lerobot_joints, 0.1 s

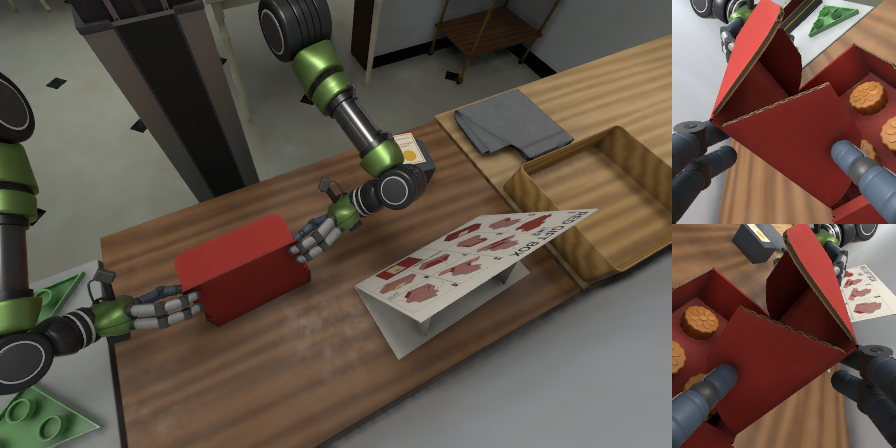R joints 13 12 60 32 -106 -76, 467 -120 175, 6 95 -30, 67 19 72, 66, tips 0 -42 145, 12 41 147, -12 41 147. L joints 11 10 64 34 -105 -72, 463 99 175, 9 -95 -30, -68 16 -72, 67, tips 0 42 146, 12 -42 146, -12 -41 147. Torso joints 830. Base. Camera 710 39 736, -40 24 -88, 46 89 3
{"right_j1.pos": 13.2, "right_j2.pos": 12.3, "right_j3.pos": 59.9, "right_j4.pos": 31.7, "right_j5.pos": -106.3, "right_j6.pos": -75.7, "right_grip.pos": 52, "right_thumb_x.pos": 0.0, "right_thumb_y.pos": -42.0, "right_thumb_z.pos": 145.3, "right_index_x.pos": 11.5, "right_index_y.pos": 41.3, "right_index_z.pos": 146.7, "right_middle_x.pos": -11.5, "right_middle_y.pos": 40.6, "right_middle_z.pos": 146.6, "left_j1.pos": 11.0, "left_j2.pos": 9.6, "left_j3.pos": 63.6, "left_j4.pos": 34.1, "left_j5.pos": -104.9, "left_j6.pos": -71.6, "left_grip.pos": 53, "left_thumb_x.pos": 0.0, "left_thumb_y.pos": 42.4, "left_thumb_z.pos": 145.7, "left_index_x.pos": 11.5, "left_index_y.pos": -41.8, "left_index_z.pos": 146.4, "left_middle_x.pos": -11.5, "left_middle_y.pos": -40.6, "left_middle_z.pos": 146.9, "t1.pos": 830.5, "forward.pos": 0.0, "left.pos": 0.0, "turn_left.pos": 0.0}

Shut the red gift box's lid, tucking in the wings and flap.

{"right_j1.pos": 14.3, "right_j2.pos": 5.3, "right_j3.pos": 69.1, "right_j4.pos": 31.9, "right_j5.pos": -99.9, "right_j6.pos": -83.8, "right_grip.pos": 52, "right_thumb_x.pos": 0.0, "right_thumb_y.pos": -42.0, "right_thumb_z.pos": 145.2, "right_index_x.pos": 11.5, "right_index_y.pos": 40.3, "right_index_z.pos": 146.7, "right_middle_x.pos": -11.5, "right_middle_y.pos": 40.1, "right_middle_z.pos": 146.6, "left_j1.pos": 11.7, "left_j2.pos": 2.8, "left_j3.pos": 71.8, "left_j4.pos": 33.8, "left_j5.pos": -97.8, "left_j6.pos": -79.9, "left_grip.pos": 53, "left_thumb_x.pos": 0.0, "left_thumb_y.pos": 42.3, "left_thumb_z.pos": 145.7, "left_index_x.pos": 11.5, "left_index_y.pos": -41.4, "left_index_z.pos": 146.4, "left_middle_x.pos": -11.5, "left_middle_y.pos": -40.8, "left_middle_z.pos": 146.5, "t1.pos": 830.5, "forward.pos": 0.1, "left.pos": 0.0, "turn_left.pos": 0.0}
